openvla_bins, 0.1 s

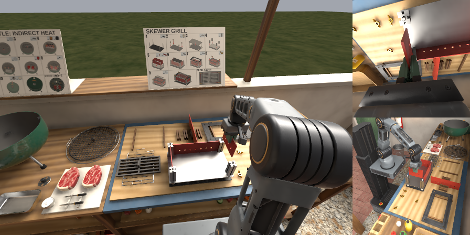R 252 97 650, 0 77 64, -99 7 -8, 3. Base. Camera 718, 0 -77 -63

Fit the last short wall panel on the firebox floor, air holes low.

129 130 129 128 128 128 0 128 128 128
